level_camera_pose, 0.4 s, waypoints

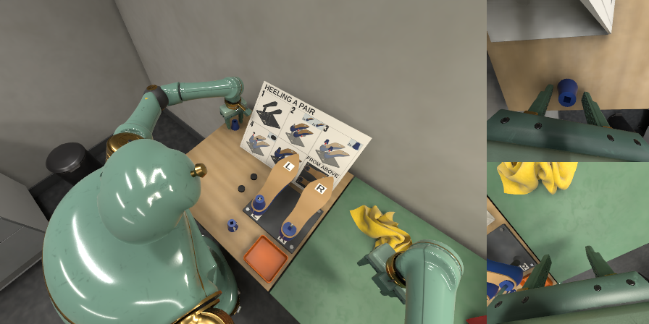R 322 642 51, 1 100 0, 52 0 -86, 66. L -52 794 700, 0 100 1, -84 0 -54, 55. Base. Camera 1622, -1 85 52, 100 1 0
R581661263501600500552500414066 L487698425500600501416500446055 B500500500

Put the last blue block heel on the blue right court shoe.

L487699425500600501416501446015
